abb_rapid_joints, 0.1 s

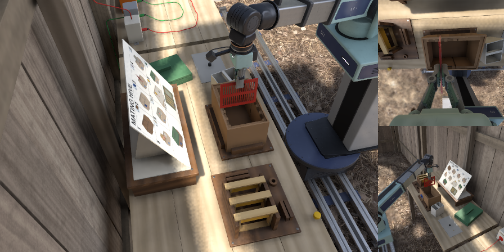R joints -27 106 126 124 0 -106 27, 659 312 281, 1 1 -100, 0 -100 -1, 2. Torso joints 638. Camera 919 1073 987, -7 -66 -75, -98 18 -7
MoveAbsJ [-27.0,106.4,126.1,124.4,0.4,-105.8,27.2], vmax, fine, tool0;
g_MoveTo 2.0;
Set_torso [637.8];

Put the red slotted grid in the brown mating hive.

MoveAbsJ [-23.5,106.3,107.1,105.4,0.1,-106.0,23.6], vmax, fine, tool0;
g_MoveTo 0.0;
